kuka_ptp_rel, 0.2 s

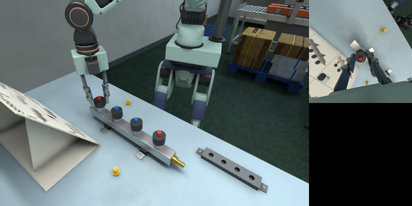R joints -7 50 -51 90 44 61 80, 524 -237 108, 1 0 -100, -70 71 0, 38. Torso joints 400. Base. Camera 931 101 496, -74 -23 -63, -31 95 3

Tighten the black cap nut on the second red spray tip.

PTP_REL {A1 -1.75, A2 2.35, A3 -3.98, A4 -0.25, A5 4.05, A6 2.36, A7 22.19}
GRIP(29.3)
